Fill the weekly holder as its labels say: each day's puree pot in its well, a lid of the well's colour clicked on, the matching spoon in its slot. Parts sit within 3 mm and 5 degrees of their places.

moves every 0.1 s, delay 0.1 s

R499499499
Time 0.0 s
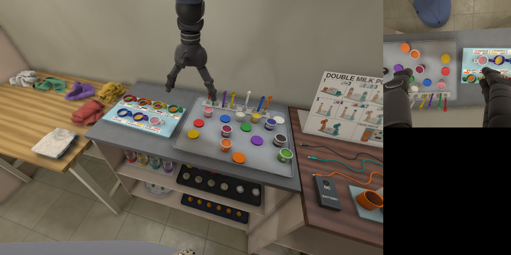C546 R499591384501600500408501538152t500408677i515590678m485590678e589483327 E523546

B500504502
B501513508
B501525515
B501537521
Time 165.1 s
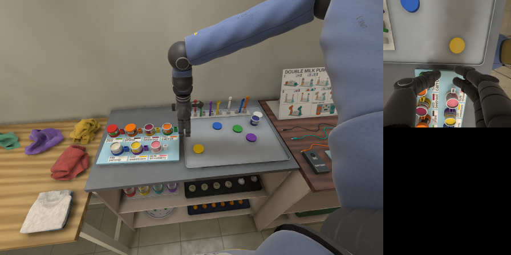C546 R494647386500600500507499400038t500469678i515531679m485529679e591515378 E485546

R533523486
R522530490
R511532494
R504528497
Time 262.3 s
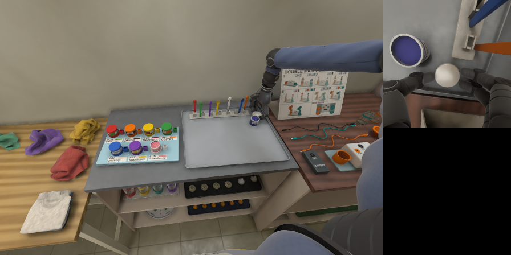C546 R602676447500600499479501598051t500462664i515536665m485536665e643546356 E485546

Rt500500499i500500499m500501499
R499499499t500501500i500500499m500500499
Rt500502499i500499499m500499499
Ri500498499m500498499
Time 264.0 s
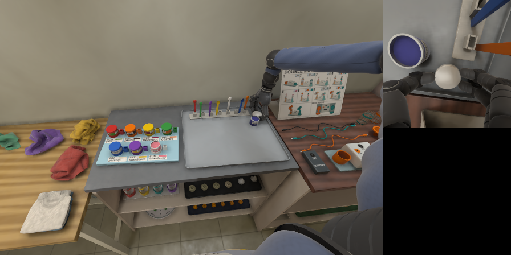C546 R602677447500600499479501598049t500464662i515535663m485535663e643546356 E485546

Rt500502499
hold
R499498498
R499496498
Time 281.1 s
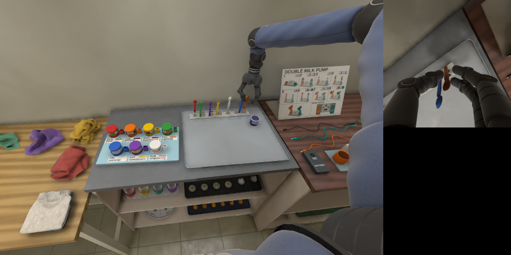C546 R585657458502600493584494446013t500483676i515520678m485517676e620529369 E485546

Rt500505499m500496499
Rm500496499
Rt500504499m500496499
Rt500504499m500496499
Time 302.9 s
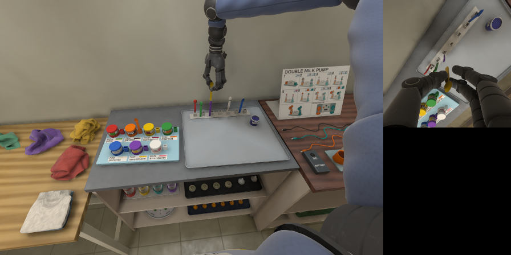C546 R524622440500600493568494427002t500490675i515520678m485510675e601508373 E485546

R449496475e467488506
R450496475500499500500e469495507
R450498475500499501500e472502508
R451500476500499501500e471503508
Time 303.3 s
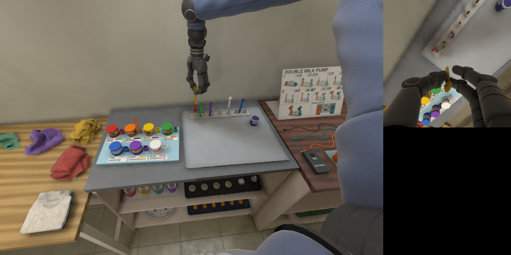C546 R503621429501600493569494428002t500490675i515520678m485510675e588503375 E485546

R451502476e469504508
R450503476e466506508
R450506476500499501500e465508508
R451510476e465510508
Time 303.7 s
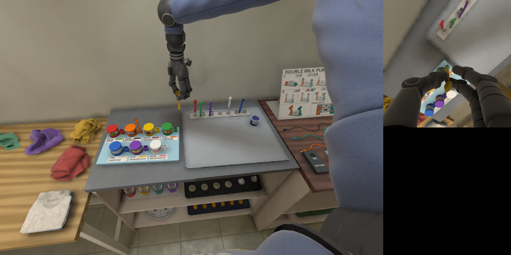C546 R482622419501600493570494428002t500490675i515520678m485510675e574504378 E485546

R454516477500499501500
R457521479
R466525484500499500500
R476528488
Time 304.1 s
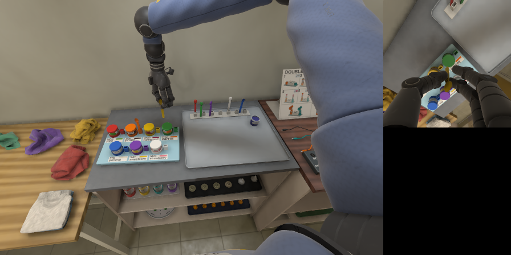C546 R462629410501600493571494429002t500490675i515520678m485510675e559508381 E485546

R486525492
R492521494
R496515497500500501500
R498509498
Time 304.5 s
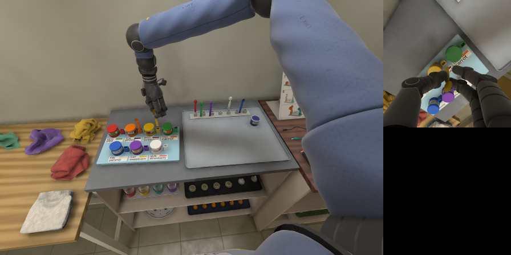C546 R455642406501600492571494430002t500490675i515520678m485510675e552517383 E485546

R499503499
hold
R500499499
hold
hold
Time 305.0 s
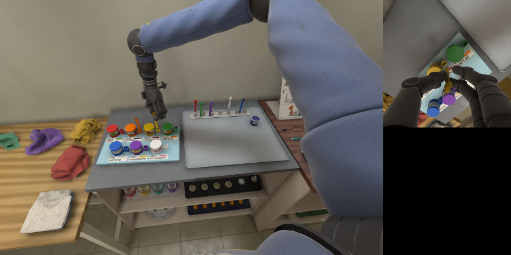C546 R455644407500600492571494430002t500490675i515520678m485510675e552518384 E485546

hold
hold
R500499498
hold
hold
R499499499
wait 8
R499502502504500500500
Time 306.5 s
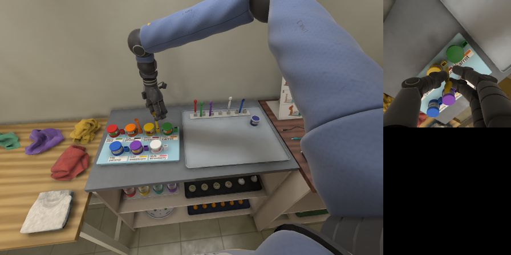C546 R455644407500600492571494430002t500490675i515520678m485510675e552518384 E485546

R498504505507500501500e500500500
R498505503e500500500
R499505501e499504501
R500506499
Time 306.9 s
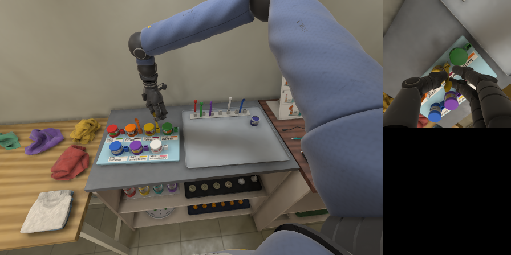C546 R454646409499600498571499430002t500490675i515520678m485510675e552517384 E485546

R500506499
R499508499501503500500
R499510498501506500500
R500511498500509500500
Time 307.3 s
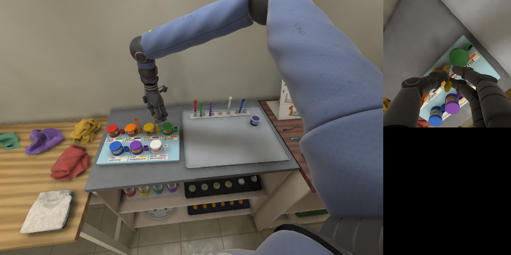C546 R455650409499600499569500428002t500490675i515520678m485510675e552520384 E485546

R500510498500510500500
R500508498500508500500
R500505498500506500500
hold
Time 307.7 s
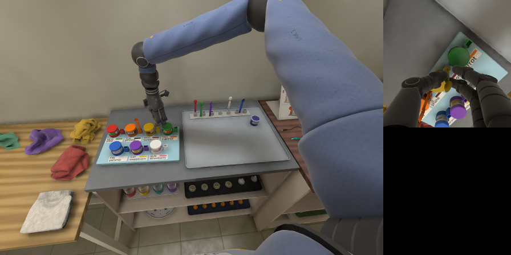C546 R455654408499600498559499420002t500490675i515520678m485510675e552524385 E485546

hold
Rt500502499m500497499
R499499499t500501500m500499500
Rt500499500i500501500m500501500
Rt500498500i500503500m500502500
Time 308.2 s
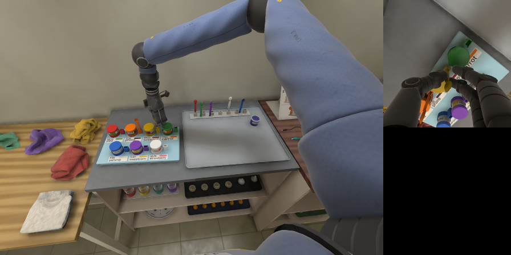C546 R455655408499600499558499419003t500490675i515520678m485510675e552525385 E485546

Rt500496500i500504500m500503500
Rt500496500i500503500m500504500
Rt500495500i500499500
Rt500493501i500497500m500504502
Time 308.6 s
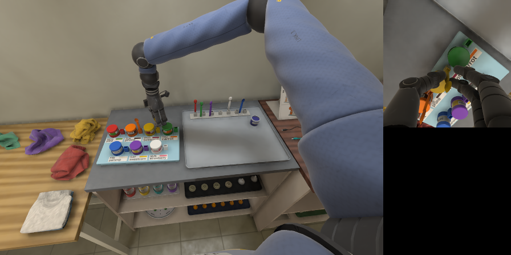C546 R455655408499600499558499419010t500486675i515524678m485514675e552525385 E485546

Rt500494501m500504502
Rm500504502
R499497499m500504501
R499489499t500498500m500503501
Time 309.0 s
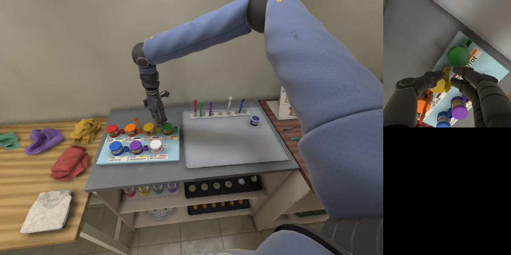C546 R455655408499600499558499419017t500480676i515521678m485518677e552525385 E485546

R499480498m500502501
R500469498
R502462499500501500500
R515463505500505500500e516480495
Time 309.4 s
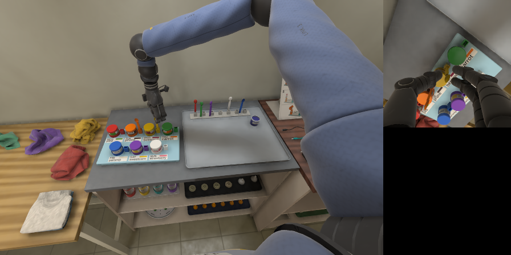C546 R455645408499600499558500419020t500478676i515521678m485520678e554521384 E485546

R532471510500509499500
R543481514500511499500
R549488516499512498500
R550492517499512498500e536499495
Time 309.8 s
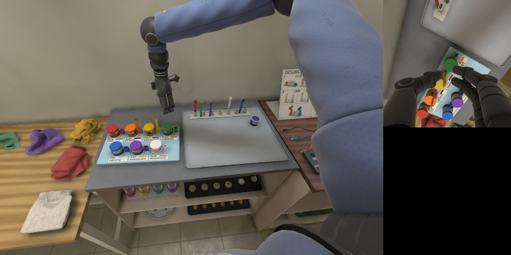C546 R470635414500600499546499411020t500478676i515521678m485521678e566514382 E485546

R548495516500512499500e536499494
R548496515500512498500
R549496516500512498500
R549498516499511499500
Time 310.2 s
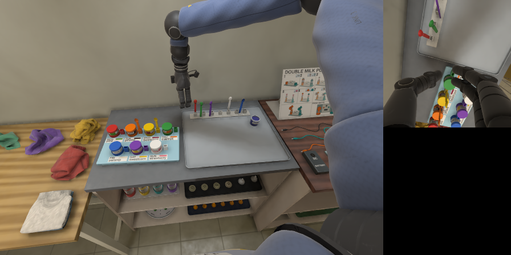C546 R491633421501600498530498404020t500478676i515521678m485521678e582513379 E485546

R551499517499511499500e533504492
R550499516500512498500
R549497516500512498500
R549498516500512498500
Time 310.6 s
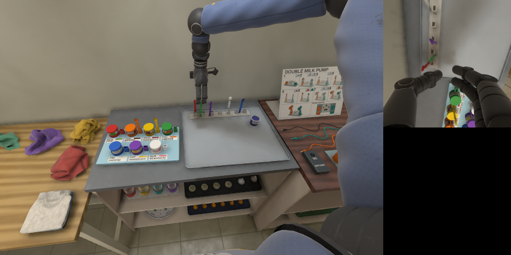C546 R513632429502600497512497401020t500478676i515521678m485521678e597514376 E485546

R550499517500512498500e525506492
R550499516499511499500e522504492
R549499516499511499500
R550500516500512498500
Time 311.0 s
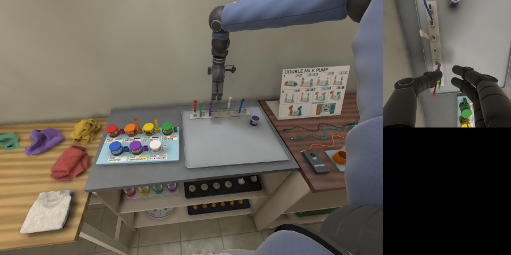C546 R535632437502600495495495400020t500478676i515521678m485521678e609516372 E485546

R549500516500512498500
R549502516500512499500e516507494
R548503515500511499500
R541504513500510499500
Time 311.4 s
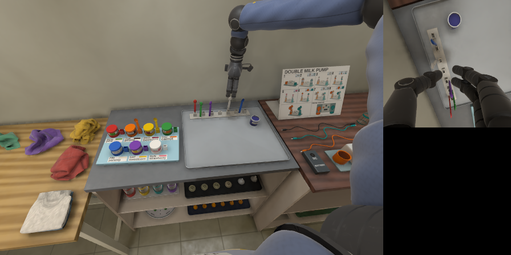C546 R556634445502600494477495403020t500478676i515521678m485521678e619518368 E485546

R536505511500509499500
R528507509500506499500
R520508506500504499500
R511508503500503499500
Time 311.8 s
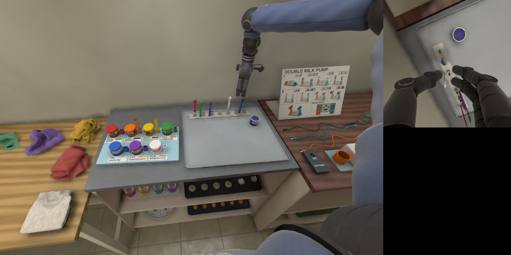C546 R571637450502600493466494406020t500478676i515521678m485521678e623522366 E485546

R505506501
R502503499
hold
hold
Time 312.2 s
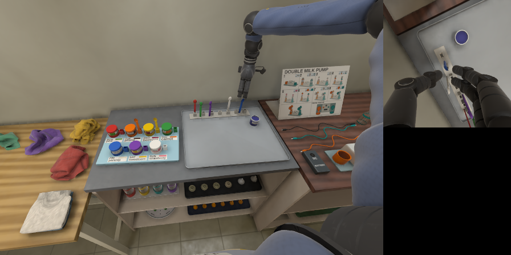C546 R574640451503600493464494407020t500478676i515521678m485521678e624524366 E485546

hold
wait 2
R498498499
hold
hold
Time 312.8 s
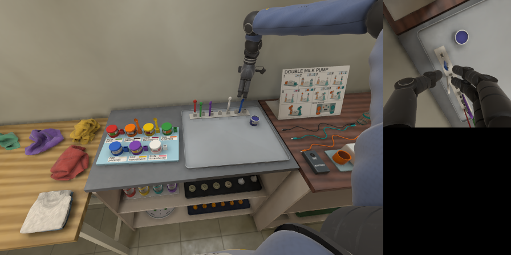C546 R573640451503600493464494407020t500478676i515521678m485521678e624524366 E485546

R499498498
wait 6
R499499499
R499503500500502500500
R500509501500504500500
R500522500e494512506
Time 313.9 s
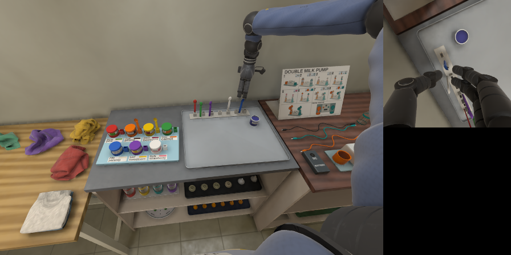C546 R573641451503600493463494407020t500478676i515521678m485521678e624524367 E485546

R500531499
R499531499
R499525498
R499513498
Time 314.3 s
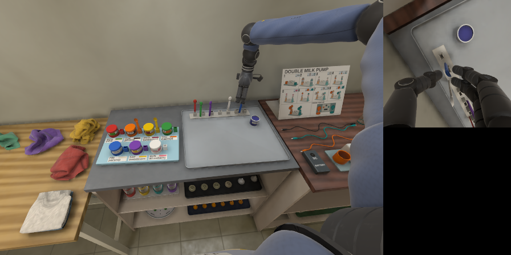C546 R573652452503600492461494408020t500478676i515521678m485521678e622529368 E485546

hold
hold
hold
hold
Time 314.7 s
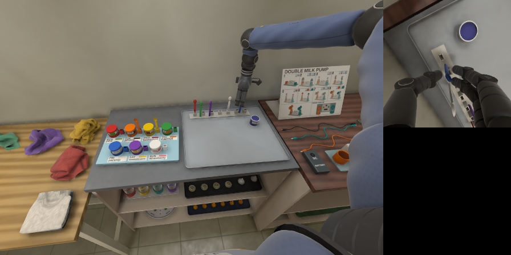C546 R573656451502600492461494408020t500478676i515521678m485521678e622531369 E485546

Rt500503500i500495498
hold
Rt500503500
Rt500504500i500496499
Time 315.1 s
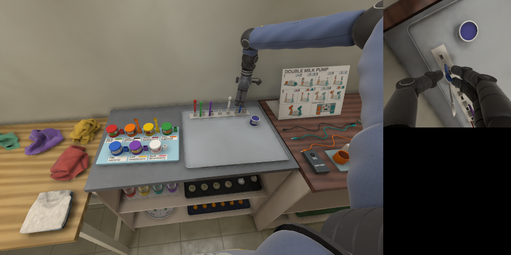C546 R573656451502600492461494408016t500480676i515517676m485521678e622531369 E485546

Rt500504499i500496499
Rt500504499
Rt500504499i500496499
Rt500504499
Rt500504499i500497499
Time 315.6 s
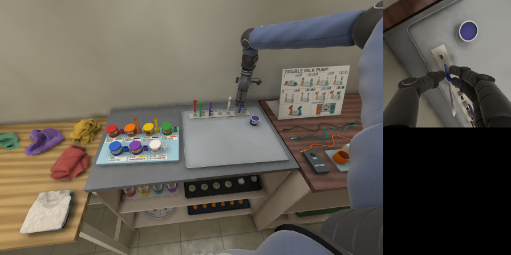C546 R573656451502600492461494408009t500485675i515513675m485521678e622531369 E485546

Rt500504499i500497499
Rt500504499i500497499
Rt500503500i500497499
R499496499i500496499
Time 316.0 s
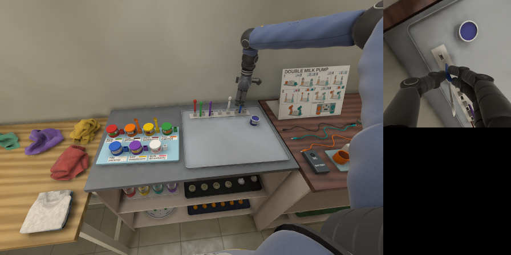C546 R573656451502600492461494408004t500489674i515510675m485521678e622531369 E485546

R499489499
R498479498
R494468496500501500500i500496498
R487463493e496484499
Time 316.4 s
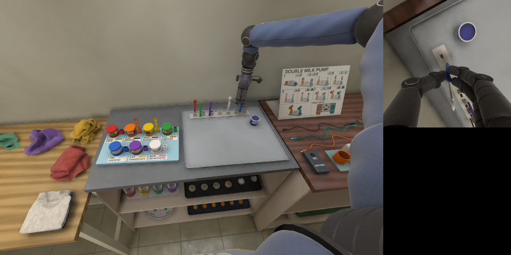C546 R573652451502600493461494408003t500489675i515510675m485521678e623529368 E485546

R473467487500502499500e492484501
R459476480500502499500e488488504
R452484478500502500500
R449489478499502500500e481492508
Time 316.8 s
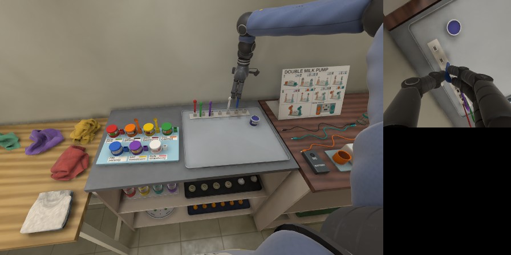C546 R562639446503600493458495409003t500489675i515509674m485521678e621522367 E485546

R449493477499503500500e476487509
R449495476e476489509
R448496475500502501500e477496510
R449497476500503501500
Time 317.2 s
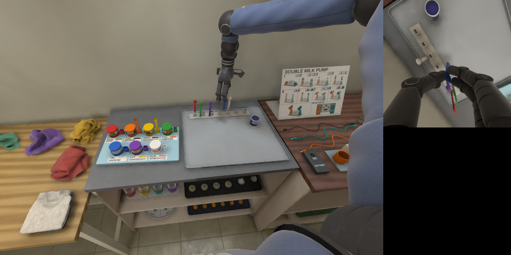C546 R541636437503600493455495411003t500489675i515509674m485521678e613517370 E485546

R448498476499503501500
R449499477499502500500
R448498476500502500500e471501511
R448498476500503501500e471500510
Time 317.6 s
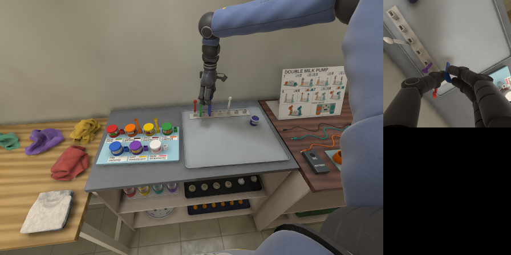C546 R519636427503600493452495412003t500489675i515509674m485521678e602517375 E485546

R449498476e469500510
R448499476500502501500e462490508
R448499476500503500500e459489507
R449498476e463496507
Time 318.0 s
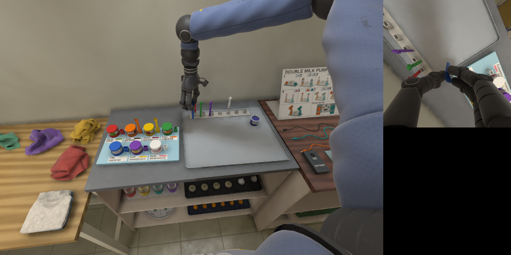C546 R497636417502600493449495414003t500489675i515509674m485521678e587514378 E485546

R449498476500502501500e464504508
R449499477500503501500e464505507
R449499477
R449499476500502500500
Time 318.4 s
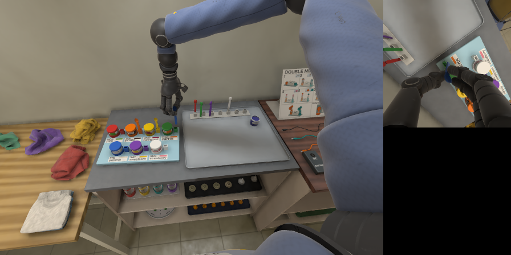C546 R475636407502600493445495416003t500489675i515509674m485521678e571513381 E485546

R448498476500502500500
R449499476500502501500e458505502
R450500476500503501500e459506501
R449501476e456508500
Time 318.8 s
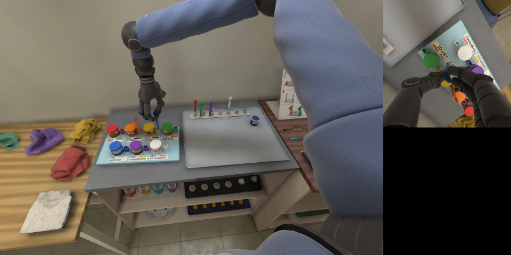C546 R453636397502600493443495418003t500489675i515509674m485521678e552514383 E485546

R449502476500502500500e455508498
R450503477500503500500e456510497
R455505479e460510496
R463507482500502501500
